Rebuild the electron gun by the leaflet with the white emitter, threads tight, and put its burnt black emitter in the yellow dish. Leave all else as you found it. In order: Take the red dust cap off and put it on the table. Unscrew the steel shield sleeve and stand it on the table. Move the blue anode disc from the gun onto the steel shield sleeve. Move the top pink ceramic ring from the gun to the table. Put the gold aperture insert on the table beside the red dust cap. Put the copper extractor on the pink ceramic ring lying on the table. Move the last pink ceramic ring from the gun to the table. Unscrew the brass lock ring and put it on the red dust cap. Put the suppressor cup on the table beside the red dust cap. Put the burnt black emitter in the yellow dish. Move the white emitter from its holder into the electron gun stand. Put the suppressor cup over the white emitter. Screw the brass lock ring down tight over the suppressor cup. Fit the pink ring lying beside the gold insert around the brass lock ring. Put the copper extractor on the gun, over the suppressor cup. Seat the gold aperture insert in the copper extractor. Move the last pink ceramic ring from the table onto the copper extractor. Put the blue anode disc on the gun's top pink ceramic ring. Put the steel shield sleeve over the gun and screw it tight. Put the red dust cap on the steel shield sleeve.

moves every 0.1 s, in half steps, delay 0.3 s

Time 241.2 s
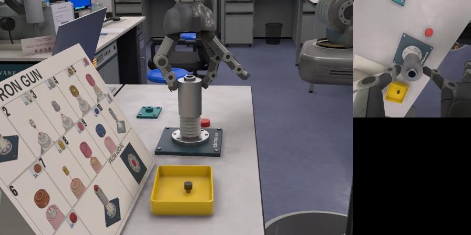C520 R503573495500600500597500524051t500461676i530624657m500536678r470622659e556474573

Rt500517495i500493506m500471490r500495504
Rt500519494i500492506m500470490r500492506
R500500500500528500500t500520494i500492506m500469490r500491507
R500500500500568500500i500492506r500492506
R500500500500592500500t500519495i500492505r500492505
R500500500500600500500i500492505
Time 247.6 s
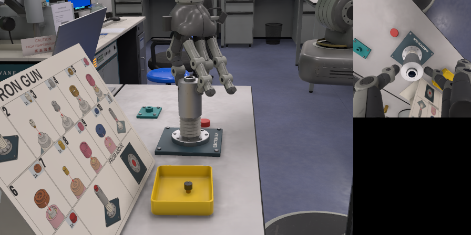C520 R503573494500600500559500420063t500456676i530615665m500542678r470625657e561471568

R500500502502402500500i500505496
R500500500502414500500i500505496
R500500500500452500500i500504496
Ri500503497
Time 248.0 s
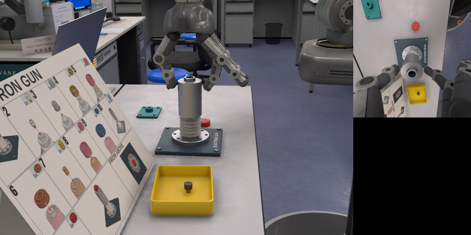C520 R503573495500600500599500484063t500456676i530619662m500542678r470625657e557473572

hold
hold
Rt500505500m500495500
hold
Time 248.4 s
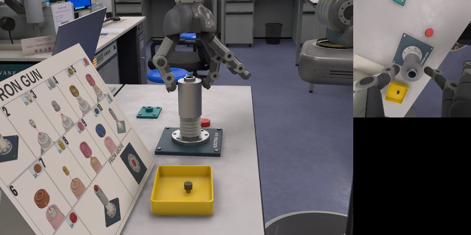C520 R503573495500600500597500525063t500456676i530623658m500542678r470625657e555474573

Rt500505500m500495500
Rt500505500m500495500
Rt500505500m500495500
Rt500505500m500499500
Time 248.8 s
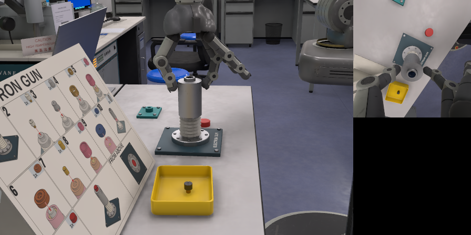C520 R503573495500600500597500524056t500459676i530624657m500538678r470625657e556474573

Rt500505499i500499501m500492498r500498502
Rt500512497i500493506m500480494r500494505
Rt500518495m500470490r500493506
Rt500519495i500492506m500470490r500493506
R500498500500512500500t500520494i500492506m500470490r500492506
R500498500500550500500i500492506r500492506
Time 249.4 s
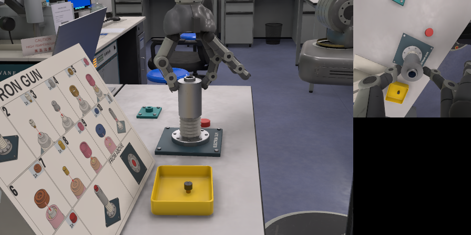C520 R503573495500600500597500524049t500462676i530623658m500535678r470623658e556474573

R500498500500586500500i500492505r500492506
R500498498500598500500t500519495i500492505r500492505
R500498498500600500500i500492505r500493504
R500498498500600500500i500492505r500497502
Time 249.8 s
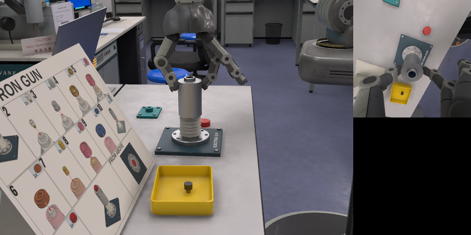C520 R503574495500600500600500507047t500463675i530613666m500534678r470613666e556473572

R500498498500600500500i500492505r500495503
R498498500500600500500
R498498500500598502500r500497501
R498498500500598502500i500499500r500498501
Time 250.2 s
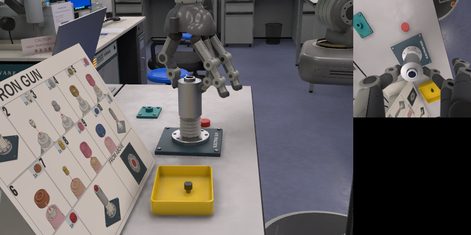C520 R503574495500600500576500435047t500463675i530604672m500534678r470606671e560471568

R498498500500600500500
R498498500500600500500r500496502
R498498500500598500500i500498501r500497501
R498498502500598500500
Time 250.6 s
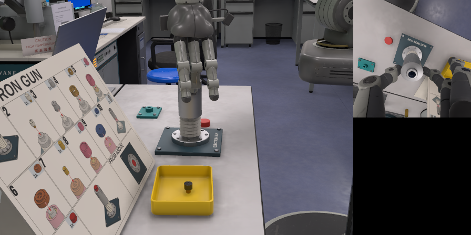C520 R503574494500600500510500400047t500463675i530598675m500534678r470602673e563470565

R498498502500602500500i500497501r500498501
R498498502500604502500r500497501
R498498502500604502500
R498498502500604500500
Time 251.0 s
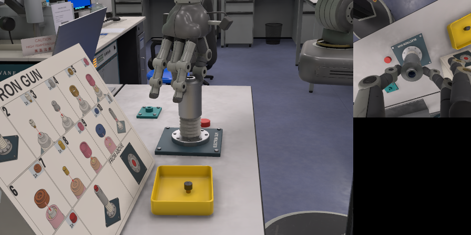C520 R503574494501600500437500422047t500463675i530597676m500534678r470598675e566469561

R498498502500604500500
R498498502500604500500
R500498502500604500500
R499498504500604500500
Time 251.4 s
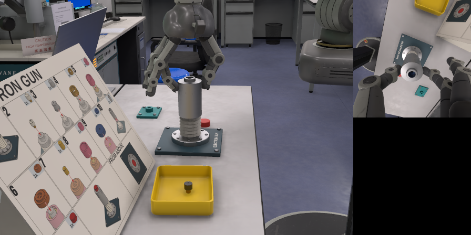C520 R503574494500600500400500491047t500463676i530595676m500534678r470595676e570468557

R499498504500604500500
R500498502502604500500
R502498502502604500500
R502498502500604500500
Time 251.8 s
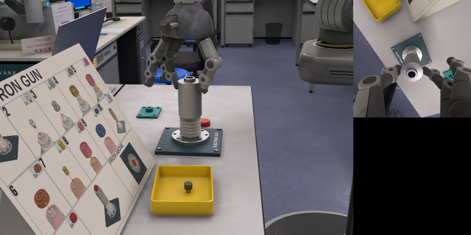C520 R503574495500600500425501566047t500463676i530595676m500534678r470595676e573467554

R502498502500604500500
R502498502500604500500
R502498500502588500500e508500491
R500498500502546500500
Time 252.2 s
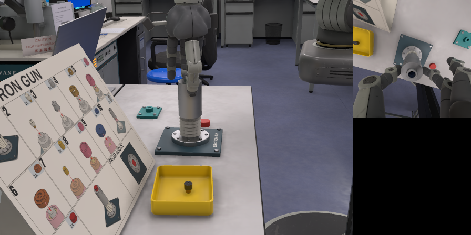C520 R503574495500600500496500600047t500463676i530595676m500534678r470595676e576467550

R500498502500512500500
hold
hold
Rt500512497m500482495
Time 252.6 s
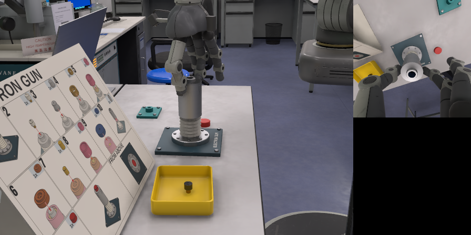C520 R503574495500600500554500584047t500463676i530595676m500534678r470595676e578467547

Rt500502500m500497500
Rt500499500m500501500
R500498500500492500500t500497500m500502500
R500500500500454500500t500497500m500503500
R500500502500416500500t500495500i500505497m500505500r500505497
R500500502500398500500t500495500i500516491m500506500r500516491
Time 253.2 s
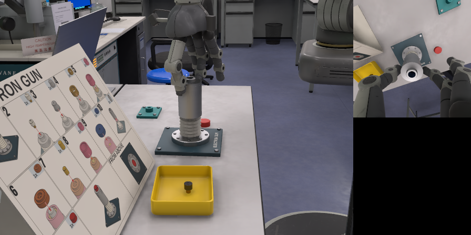C520 R503574495500600500554500584050t500462676i530595676m500535678r470595676e578467547

R500500500500396500500t500497500i500520488m500504500r500520488
R500500500500396500500i500519488r500519488
R500500500500396500500i500512492r500515490
R500500500500396500500i500509494
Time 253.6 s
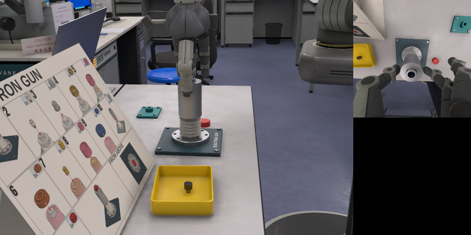C520 R503574495500600500503500600059t500457676i530600673m500540678r470600673e576467550

R500500500500396500500i500507495r500506495
R500500500500396498500
R500500500500396498500i500502498
R500500500500396500500
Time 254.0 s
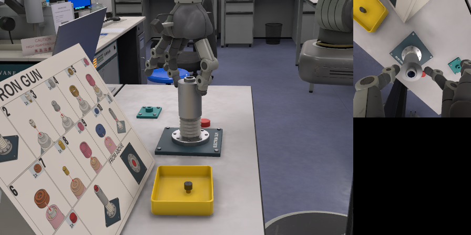C520 R502574495499600500429499571062t500456676i530620661m500542678r470622659e573467554

R500498500500398500500i500502498
R500498500500398498500i500503497
R500500500500396498500
R500500500500396500500
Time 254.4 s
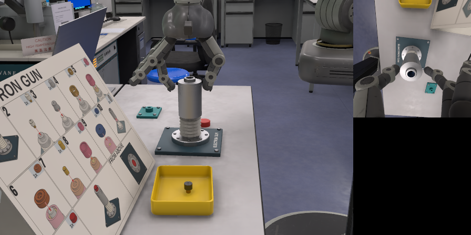C520 R502574495500600500400500497062t500456676i530622659m500542678r470624657e569468558

R502500500500396500500
R502500498500398500500
R500500500500400500500
R500500500500400500500
